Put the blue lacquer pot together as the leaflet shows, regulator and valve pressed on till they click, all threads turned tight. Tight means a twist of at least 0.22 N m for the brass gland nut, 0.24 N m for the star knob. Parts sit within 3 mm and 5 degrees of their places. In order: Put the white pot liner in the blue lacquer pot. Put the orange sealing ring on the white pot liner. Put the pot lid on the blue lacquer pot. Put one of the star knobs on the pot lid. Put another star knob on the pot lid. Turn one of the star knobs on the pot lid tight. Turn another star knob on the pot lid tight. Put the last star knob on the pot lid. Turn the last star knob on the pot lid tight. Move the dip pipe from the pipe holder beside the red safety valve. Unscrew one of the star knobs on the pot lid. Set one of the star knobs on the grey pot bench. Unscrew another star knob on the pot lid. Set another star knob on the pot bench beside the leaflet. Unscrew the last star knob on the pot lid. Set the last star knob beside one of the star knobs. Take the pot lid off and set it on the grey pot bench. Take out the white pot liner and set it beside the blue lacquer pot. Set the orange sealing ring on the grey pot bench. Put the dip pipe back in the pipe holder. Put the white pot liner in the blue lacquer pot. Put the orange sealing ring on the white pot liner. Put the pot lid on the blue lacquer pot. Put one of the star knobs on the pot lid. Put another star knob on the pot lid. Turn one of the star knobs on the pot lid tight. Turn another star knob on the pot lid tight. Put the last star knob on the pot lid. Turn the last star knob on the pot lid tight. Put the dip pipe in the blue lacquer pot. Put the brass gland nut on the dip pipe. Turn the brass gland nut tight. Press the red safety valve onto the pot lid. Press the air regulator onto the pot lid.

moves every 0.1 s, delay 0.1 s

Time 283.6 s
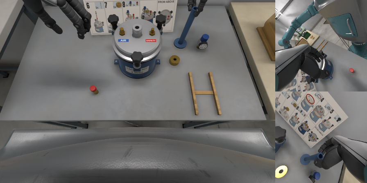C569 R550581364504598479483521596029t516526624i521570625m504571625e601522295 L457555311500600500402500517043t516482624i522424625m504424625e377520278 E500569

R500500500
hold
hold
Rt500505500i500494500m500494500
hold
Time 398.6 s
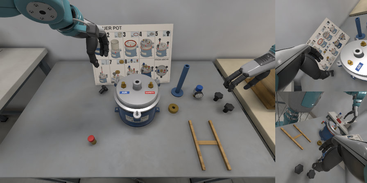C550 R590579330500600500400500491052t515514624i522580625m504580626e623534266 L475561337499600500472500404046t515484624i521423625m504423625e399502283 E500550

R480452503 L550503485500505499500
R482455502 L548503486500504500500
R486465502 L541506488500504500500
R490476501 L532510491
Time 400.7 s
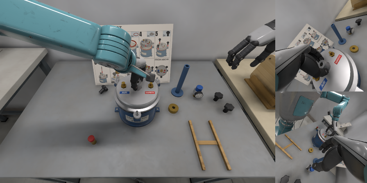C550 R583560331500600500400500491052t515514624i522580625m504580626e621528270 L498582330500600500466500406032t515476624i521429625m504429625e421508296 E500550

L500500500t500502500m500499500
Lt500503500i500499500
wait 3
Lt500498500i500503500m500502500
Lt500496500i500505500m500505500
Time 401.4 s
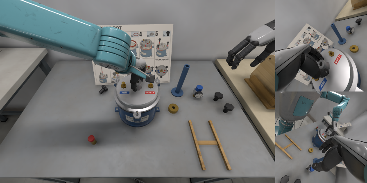C550 R583560331500600500400500491052t515514624i522580625m504580626e621528270 L498583330500600500466500406033t515477624i521430625m504429625e421508296 E500550

hold
Lt500496500i500505500m500505500
Lt500501500i500505500m500505500
Li501500500m500505500
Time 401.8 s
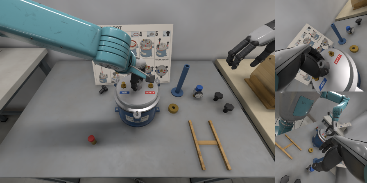C550 R583560331500600500400500491052t515514624i522580625m504580626e621528270 L498582330500600500466500406027t515476624i521434626m504435625e421508296 E500550

Li500499500m500505500
Lt500495500i500505499m500501500
Lt501484497i499512497m500504498
Lt501482496i499513497
Lt502481495i499513496m500506497
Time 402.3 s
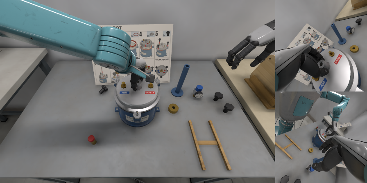C550 R583560331500600500400500491052t515514624i522580625m504580626e621528270 L498583330500600500466500406022t515474624i522436626m504438625e421508296 E500550

Lt502480494i499515495
Lt502478493i500517494m501508497
Lt502477493
hold
Lt502473491i498520493m500509497
Lt503470489i498521492m500509496
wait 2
L501499500
L501498500
L501497500
L500495500
L500493500
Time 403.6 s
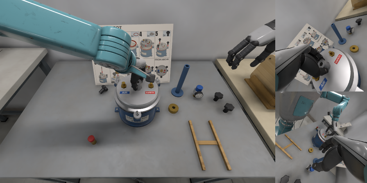C550 R583560331500600500400500491052t515514624i522580625m504580626e621528269 L498582330500600500466500406022t515474624i522436626m504439625e421508296 E500550

L500491500
L500491500
L500492500
R500500500 L500490500
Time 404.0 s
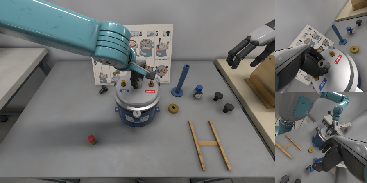C550 R583560331500600500400500491052t515514624i522580625m504580626e621528269 L498580330500600500466500406022t516474624i522436626m504439625e420507296 E500550

L500489499
L500490499e500494497
L500492499e500494497
L501492500e500496498
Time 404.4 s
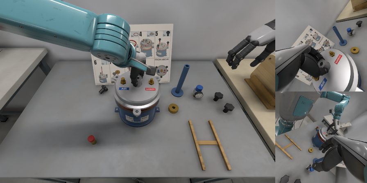C550 R583560331500600500400500491052t515514624i522580625m504580626e620528269 L498576330500600500466500406022t516474624i522436626m504439625e420505294 E500550

L501492500e499496498
L500492500e500496498
L500492499e500496498
L500493499e500496498
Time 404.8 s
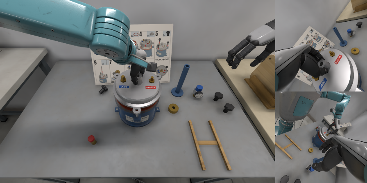C550 R583561331500600500400500491052t515514624i522580625m504580626e620528270 L498574330500600500466500406021t515474624i522436626m504439625e420504294 E500550

L500495500
L499497500
hold
Lt503471489i498522491m501508497
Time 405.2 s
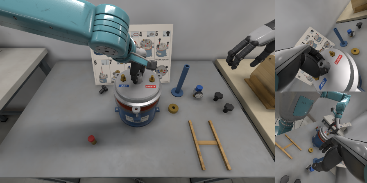C550 R583561331500600500400500491052t515514624i522580625m504580626e620528270 L498574330500600500466500406021t515474624i522436626m504439625e420503294 E500550

L500496500
L500489500
L497481501
L487478505
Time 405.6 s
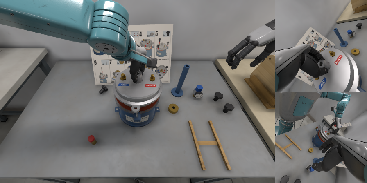C550 R583561331500600500400500491052t515514624i522580625m504580626e620528270 L497570330500600500466500406022t514474624i522436626m504438625e419502293 E500550

L476480510500499500500
L463488515e470500488
L454497518500498500500e465505487
L450501519500498500500e464509486
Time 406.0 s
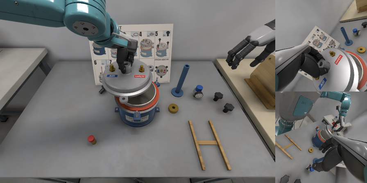C550 R583561331500600500400500491052t515514624i522580625m504580626e620528269 L480566337500600500468500405021t514473624i522436626m504438625e407502288 E500550

L450501520500498500500e466511486
L450501520500498501500e468512485
L450501520500498501500e472511485
L449502520500498500500e475511485
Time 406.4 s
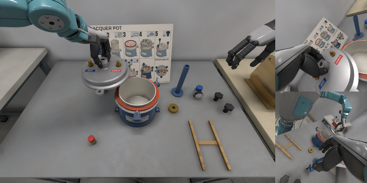C550 R583560331500600500400500491052t515514624i522580625m504580626e621528270 L462567345500600500470500405021t514473624i522436626m504438625e393507282 E500550

L449501521500497500500
L450501520
L450501520500498500500
L450501520500498500500
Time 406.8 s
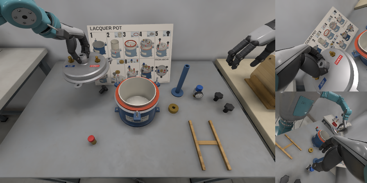C550 R583560331500600500400500491052t515514624i522580625m504580626e621528269 L438569355500600500473500404021t514473624i522436626m504438625e384513277 E500550

L450501520500498501500t505471490i498523491e490508492
L451502520501498501500e492508494
L451505520501498500500e494511498
L453512519500498500500e496513501
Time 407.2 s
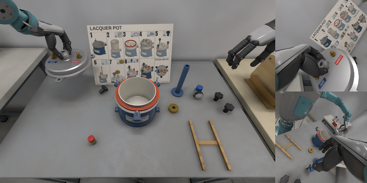C550 R583560331500600500400500491052t515514624i522580625m504580626e621528270 L419571363500600500475500403021t514474624i524436626m504438625e381518274 E500550

L455519517500498500500e498514502
L464524515e500514504
L471527511501498501500
L480531508t506470489m500508497
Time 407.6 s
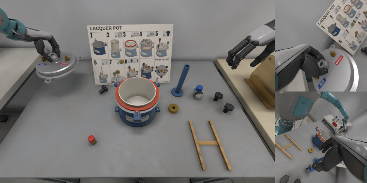C550 R583560331500600500400500491052t515514624i522580625m504580626e621528269 L402584369500600500478500402021t514474624i524437626m504438625e380525276 E500550

L485534506500499500500
L491536504
L494537502
L498538501
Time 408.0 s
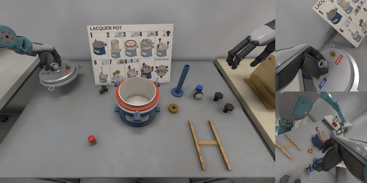C550 R583560331500600500400500491052t515514624i522580625m504580626e621528269 L398598371500600500479500402021t515474624i524436626m504439625e382533279 E500550

L499536500e505516506
L500530500e505512506
L500521499e503510503
L501511499e502506502
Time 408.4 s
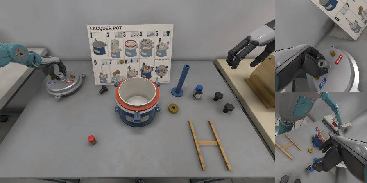C550 R583560331500600500400500491052t515514624i522580625m504580626e621528269 L398613371500600500479500402021t515474624i524436626m504439625e384539281 E500550

Le501501501
hold
Li496524490m501506498
hold
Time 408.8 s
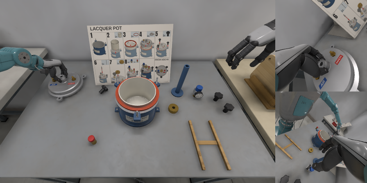C550 R583561331500600500400500491052t515514624i522580625m504580626e621528269 L398614371500600500479500402021t515474624i522436626m504439625e384540281 E500550

hold
Lt505470489i499523491
L500497500
L500498500
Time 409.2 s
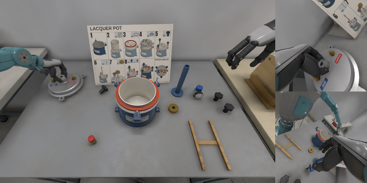C550 R583561331500600500400500491052t515514624i522580625m504580626e621528270 L398613371500600500479500402021t517474624i523436626m504439625e384540281 E500550

L500500500
L500502500i496524490
L500503500
L500502500
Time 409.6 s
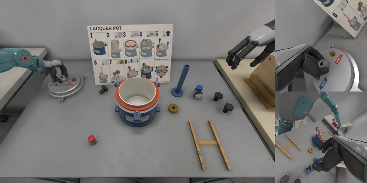C550 R583561331500600500400500491052t515514624i522580625m504580626e621528270 L398615371500600500479500402021t518474624i520436626m504440625e384541281 E500550

Lt503470489i500523491
L500497499
hold
hold
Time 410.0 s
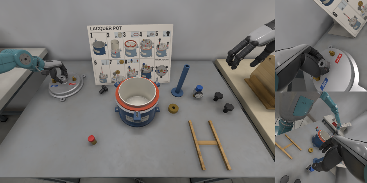C550 R583561331500600500400500491052t515514624i522580625m504580626e621528270 L398615371500600500479500402021t518474624i523436626m504440625e384541281 E500550

hold
Lt501470489i497524490m500505498
hold
L501500500t501478493i498517494m500503499
L500501500t501494499i501506499m500501500
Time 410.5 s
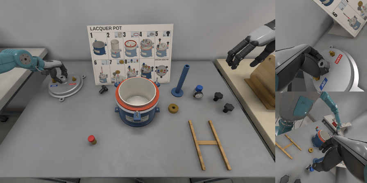C550 R583561331500600500400500491052t515514624i522580625m504580626e621528270 L398615371500600500479500402021t516474624i519436626m504440625e384541281 E500550

Lt501501500i502500500m501500500
L500502499t501501500i501499500m501499500
Lt501501500i501498500m500498500
Lt500502500i501498500m500497500
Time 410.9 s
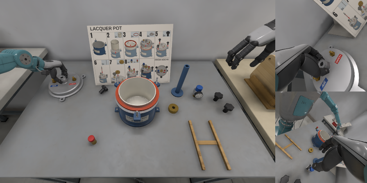C550 R583561331500600500400500491052t515514624i522580625m504580626e620528270 L398615372500600500479500402026t517477625i521434626m505438626e384541282 E500550

Lt500505500i501494500m500491500
Lt499508499i500490499m500485499
L500499500t498504499i500492499
L500494500t498501500i499496500m500494500
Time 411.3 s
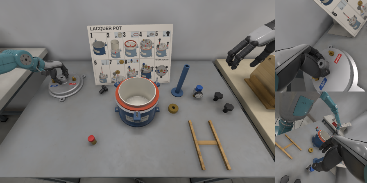C550 R583561331500600500400500491052t515514624i522580625m504580626e620528270 L398616371500600500479500402041t517482624i522427626m504427625e384541282 E500550

L500489500
L500486500m500501500
L500485500m500501500
L500485500
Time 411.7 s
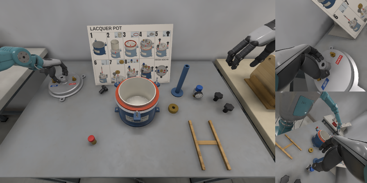C550 R583561331500600500400500491052t515514624i522580625m504580626e620528270 L398610371500600500479500402043t515482625i521424626m504424625e383539281 E500550

L500488500
L500493500
hold
hold
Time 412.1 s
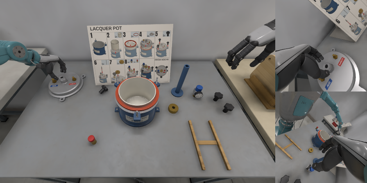C550 R583561331500600500400500491052t515514624i522580625m504580626e620528270 L398607371500600500479500402043t515482625i521424626m504424625e383537280 E500550

Ri500501500
Rt500493501i500510499m500504500
Rt500476499i500527495m500519498
Rt500461490i500539487m500535491
Rt499461483i500537484m500542484
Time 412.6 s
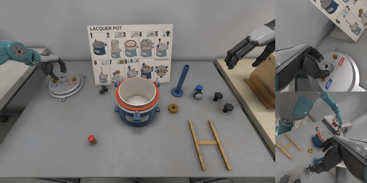C550 R583561331500600500400500491095t515492624i522605621m504598624e620528270 L398607371500600500479500402043t515482625i521424626m504424625e383537280 E500550

Rt500472483i500525486m501529487
Rm501517490
hold
Rt501498497
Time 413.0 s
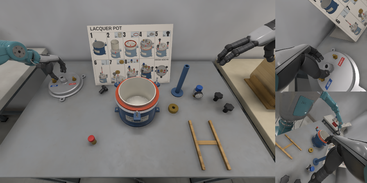C550 R583561331500600500400500491096t515464607i522630607m504630609e620528270 L398607371500600500479500402043t515482625i521424626m504424625e383537280 E500550

R498500500 L500498499500501500500
R490502500 L503491496500503500500
R480505500 L506481491500506500500
R467507500500501500500 L509469484500511500500
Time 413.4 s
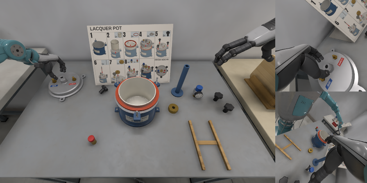C550 R578562331500600500400500491096t516464606i522630607m504630608e620528270 L399603369500600500474500403043t515482625i521424626m504424625e381536278 E500550

R457509500500502500500 L512460479500514500500e486482482
R450511499 L514455476500516500500
R448512500500501501500e489499514 L515453475499517500500
R448512500500502501500 L514453474499517499500
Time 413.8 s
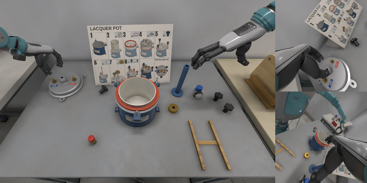C550 R559566331500600500400500493096t516464606i522630607m504630608e616529275 L404585360499600500454500411043t515482625i521424626m504424625e375529270 E500550

R448511500 L515453475499517499500
R447512500501502500500 L515454475499516500500
R447512500e479498520 L514457477499515500500
R447512500500502501500 L510467482499512499500
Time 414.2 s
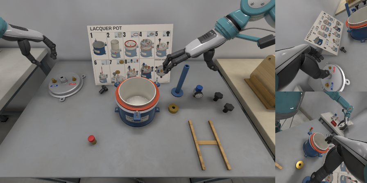C550 R533572331501600500400501496096t516464606i522630607m504630608e608529284 L411565349499600500433500426043t515482625i521424626m504424625e372525265 E500550

R447511500 L507477488500508499500
R448512500 L504489494500504500500
R448511500501502500500e469499520 L502496498499502500500
R450511500e466496519 L500500500
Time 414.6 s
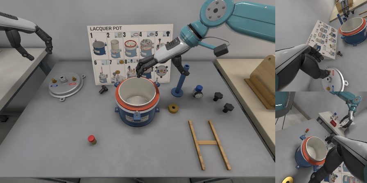C550 R514576331500600500400500499096t516464606i522630607m504630608e596529293 L412560346500600500429500430043t515482625i521424626m504424625e372524264 E500550

R454510500e468499516
R464508500500501501500e474502512
R476506500e483502507
R489503501
